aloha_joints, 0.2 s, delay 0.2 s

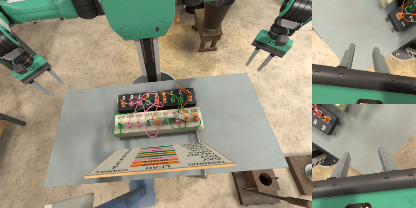R joints 103 90 -89 126 100 -86 -6, 435 -406 326, 19 18 -96, 69 -72 0, 60. L joints 100 91 -87 120 101 -86 -16, 450 448 327, 19 -19 -96, -72 -70 0, 38. Torso joints 689. Camera 818 36 818, -44 -2 -90, 9 99 -7
[1.743, 1.584, -1.513, 2.095, 1.755, -1.508, -0.275, 0.34, 1.799, 1.563, -1.559, 2.208, 1.739, -1.492, -0.103, 0.55, 0.689]

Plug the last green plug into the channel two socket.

done
